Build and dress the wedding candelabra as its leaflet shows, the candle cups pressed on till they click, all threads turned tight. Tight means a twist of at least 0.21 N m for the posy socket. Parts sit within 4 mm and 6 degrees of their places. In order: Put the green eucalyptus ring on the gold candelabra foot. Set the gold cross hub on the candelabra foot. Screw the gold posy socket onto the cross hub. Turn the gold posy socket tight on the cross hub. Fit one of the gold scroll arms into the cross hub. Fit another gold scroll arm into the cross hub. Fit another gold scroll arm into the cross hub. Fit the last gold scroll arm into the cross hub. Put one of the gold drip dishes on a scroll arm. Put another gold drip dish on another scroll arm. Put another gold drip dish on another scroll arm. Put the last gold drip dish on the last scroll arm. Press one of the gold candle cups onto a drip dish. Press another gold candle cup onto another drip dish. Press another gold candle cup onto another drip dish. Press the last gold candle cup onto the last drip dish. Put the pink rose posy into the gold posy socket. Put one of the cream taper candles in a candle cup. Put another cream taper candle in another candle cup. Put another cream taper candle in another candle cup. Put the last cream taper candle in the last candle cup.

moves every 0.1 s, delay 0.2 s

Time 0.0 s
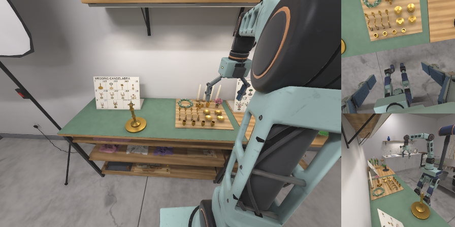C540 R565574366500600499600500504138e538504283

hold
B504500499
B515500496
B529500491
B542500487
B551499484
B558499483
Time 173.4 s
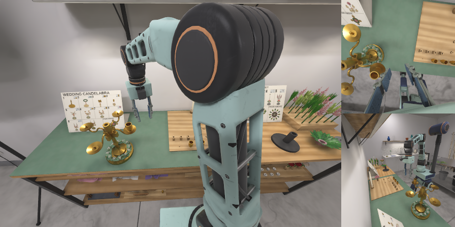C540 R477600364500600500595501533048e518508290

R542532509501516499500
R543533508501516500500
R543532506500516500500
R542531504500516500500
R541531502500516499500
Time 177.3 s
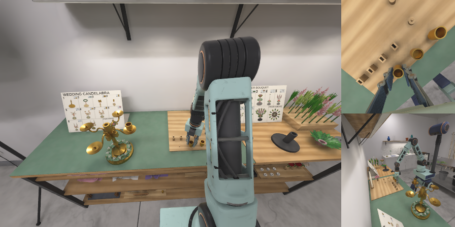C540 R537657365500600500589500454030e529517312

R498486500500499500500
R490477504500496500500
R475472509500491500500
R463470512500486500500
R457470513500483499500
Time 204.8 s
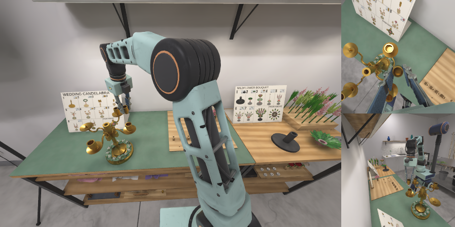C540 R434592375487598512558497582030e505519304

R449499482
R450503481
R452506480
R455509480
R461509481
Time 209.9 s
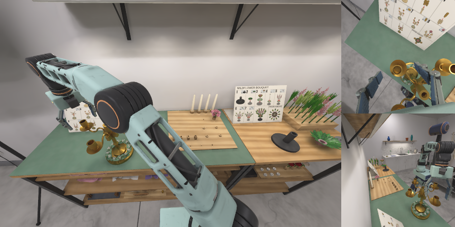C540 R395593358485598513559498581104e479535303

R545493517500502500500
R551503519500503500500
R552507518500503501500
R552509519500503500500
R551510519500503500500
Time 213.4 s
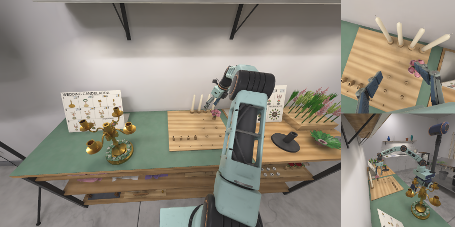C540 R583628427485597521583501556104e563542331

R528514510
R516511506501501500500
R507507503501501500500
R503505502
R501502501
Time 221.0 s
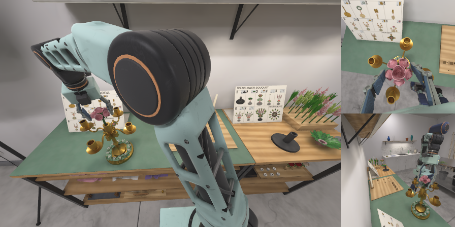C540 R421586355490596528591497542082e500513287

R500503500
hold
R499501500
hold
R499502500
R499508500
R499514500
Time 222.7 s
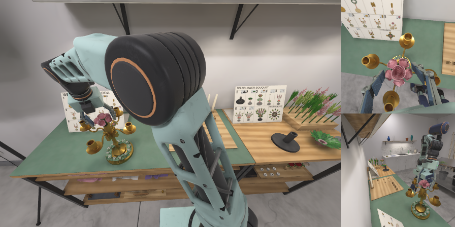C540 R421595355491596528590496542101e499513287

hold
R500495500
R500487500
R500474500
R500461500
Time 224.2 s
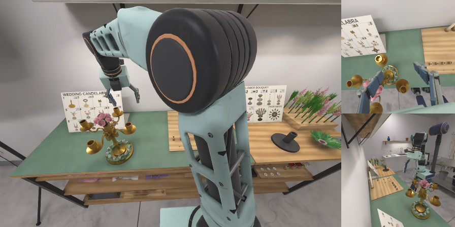C540 R454584378495595531598499519101e512509288

R540521528501508500500
R540521528501509500500
R541522529501509500500
R541522528502508500500
R540521528502508500500
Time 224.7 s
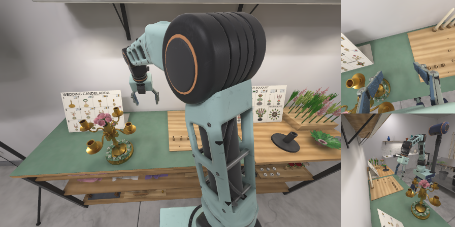C540 R474594392500594534600499505101e515510293

R541521528502509500500
R541521528501509500500
R541522528501509500500
R540521529502508500500
R541521528502508500500
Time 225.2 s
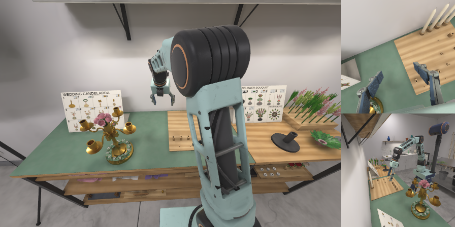C540 R498607409506593535599499487101e516514302

R541521528502508500500e500513522
R540522528502508500500e501515523
R540522528502509499500
R541521529502509499500
R540521528502508500500
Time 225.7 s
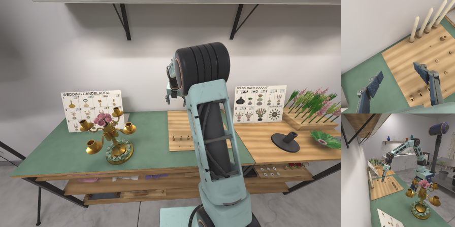C540 R519618423511593536596499473101e518522316

R541522528502508500500
R539520527502508500500
R536518525502508500500
R528515519501506500500
R520511513501504499500
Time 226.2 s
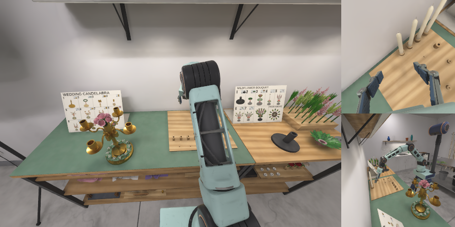C540 R542630439517592536590500457101e523535330

R511506508
R506502504501501500500
R503501502
hold
hold
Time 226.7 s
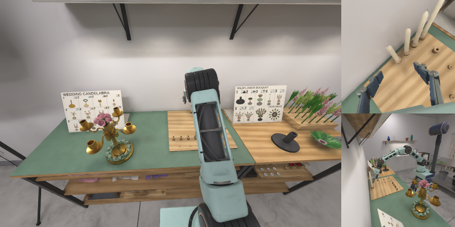C540 R547633442518592536589500454101e526540334

hold
hold
R500500500500500500460
R500500500500500500460
R500500500500500500460
R500500500500500500460
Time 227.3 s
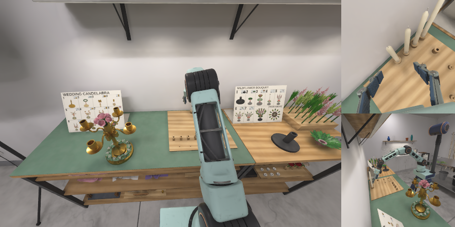C540 R547633442518591536589500455093e526540334

R500500500500500500460
R500500500500500500471
hold
hold
R501501503
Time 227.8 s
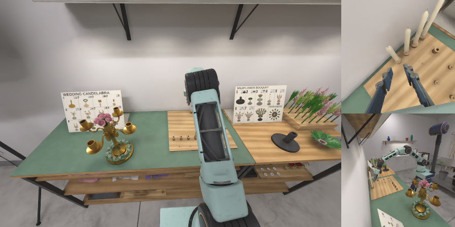C540 R547633442518591536589500455038e526540334

R504504509
R507508514
R508509516
R508510516
R508509516
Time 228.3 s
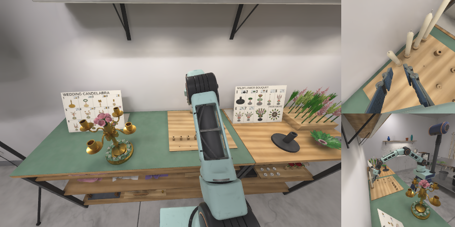C540 R549636448518592536589500455038e528546338

R508509514
R506508512
R504506508
R502502504
hold
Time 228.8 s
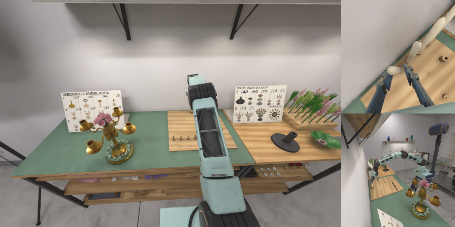C540 R553640454518592536589500454038e531556344

hold
hold
hold
R500500500500500500470
hold
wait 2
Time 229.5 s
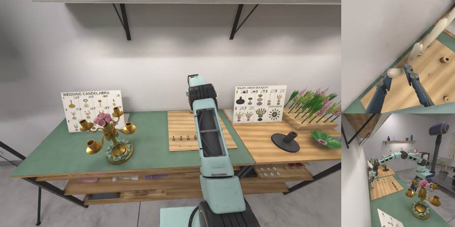C540 R552640454518591536589500455031e531556344

hold
hold
R500498500
R500491500
R499482500
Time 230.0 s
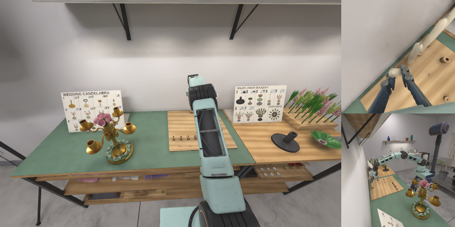C540 R552640454518591536589500455018e531556344

R495475497500499500500
R487473494500496500500
R473472487500493500500
R462473481499490499500
R456474478499488499500
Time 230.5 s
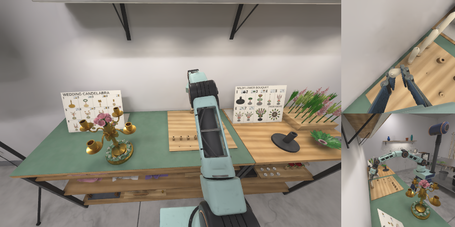C540 R548629452517591537591500458018e529547339

R455476478499487500500
R454477477499486500500
R455477477499487500500
R454478477499487500500
R453478477499487500500
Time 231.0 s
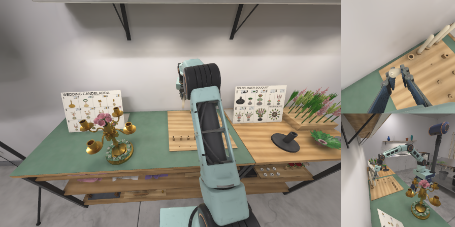C540 R522614439508591540599499483018e522530326

R454478477499487500500
R453477477499486500500
R455478477499487500500
R454478477499487501500
R453478477499486500500
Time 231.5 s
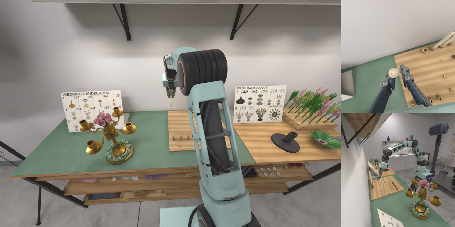C540 R499603428499592540600499506018e518521315

R454478478499487500500
R453478477500487500500
R454477477500487500500
R454478477499487500500
R454478477499486500500
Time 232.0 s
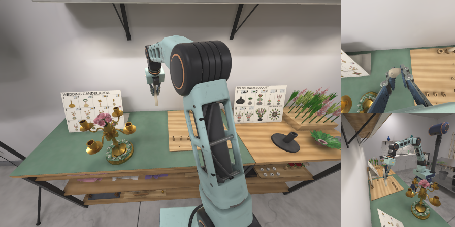C540 R474591415489592538595498531018e515517308

R454478477500486500500
R454477477500487500500
R454477477500487500500
R454479477500487500500
R454481475499487500500
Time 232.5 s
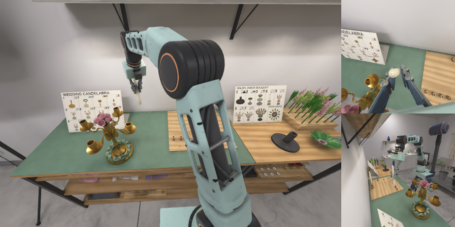C540 R448578403481592534584498554018e509518305

R453481474499487500500
R454484472500488500500
R454488470500489501500
R456492467500491501500
R457496465500492500500
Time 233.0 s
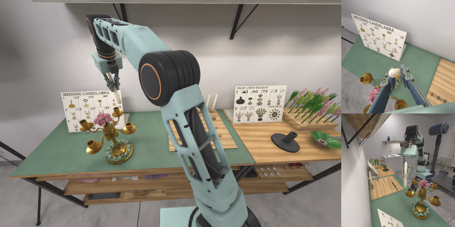C540 R421568387473592527568498573018e499523306

R458500462500493500500
R460504462500495500500
R466507463500497500500
R470510465500497501500
R478508474
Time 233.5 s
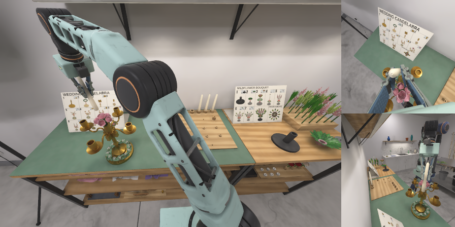C540 R399569367471593524560498580018e489526300

R487506483
R493504491
R496502495
hold
hold
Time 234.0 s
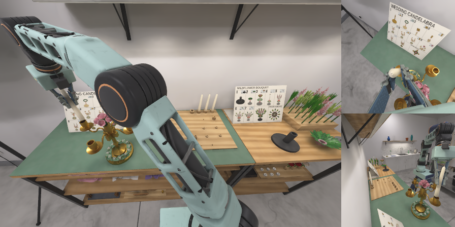C540 R392572358470592524559498581018e487525297

hold
R499503500499500498500
R497506500499500497500
R496508501499500497500
R499508500
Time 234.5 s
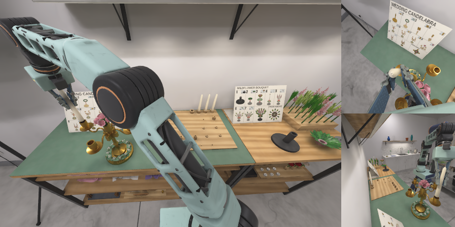C540 R391574358472593523558497581018e484527298

R501507500
R501505500
R500503500
hold
hold
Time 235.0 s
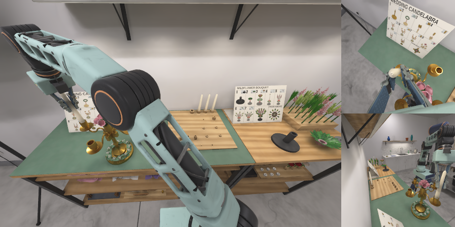C540 R391576358473594523558497581018e484528298

hold
R500506500
R501511500
R501512500
R501509499
R500506499
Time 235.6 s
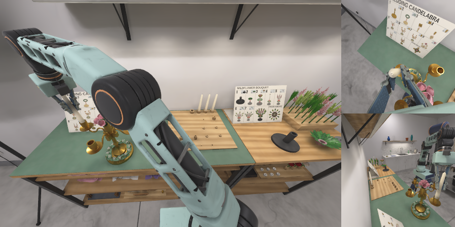C540 R391580358473594523558497581018e485527298

R500503500
hold
hold
R500503500500500500520
hold
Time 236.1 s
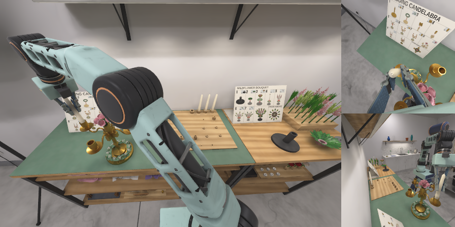C540 R391581358473593523558497581018e485527298

hold
hold
hold
hold
R503497497
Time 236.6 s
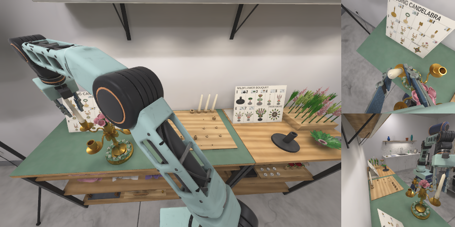C540 R391582358473593523558497581038e485526298

R509493493
R518485488
R527478483
R535473487500502500500
R541474499500504499500
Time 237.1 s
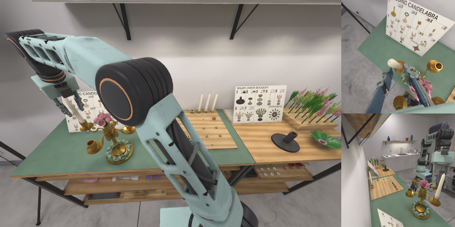C540 R400574352472593523559497581038e493519293

R543482513499506499500
R543494525499508500500
R542504532499509500500
R540511534500510500500
R539516535500510500500
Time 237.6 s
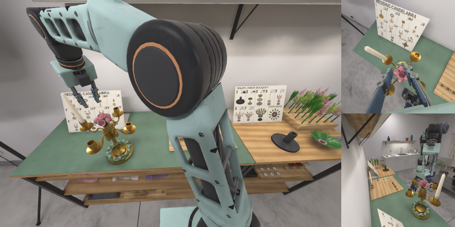C540 R423570362475593526569498572038e507511288

R538517535500510500500
R538518536500510500500
R537519535501510500500
R537520533501509500500
R539519532500509500500
